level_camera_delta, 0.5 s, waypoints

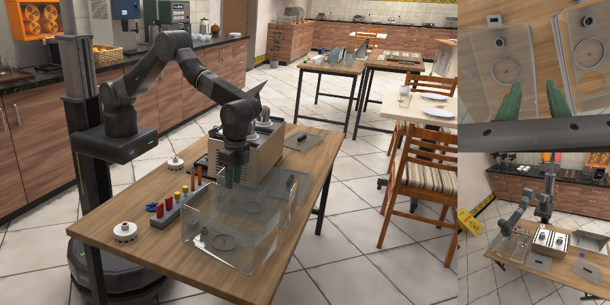R 33 535 944, 0 100 0, 56 0 83, 34. Base. Camera 714, 2 42 91, 100 -4 0

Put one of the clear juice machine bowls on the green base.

R533532475 B500500500
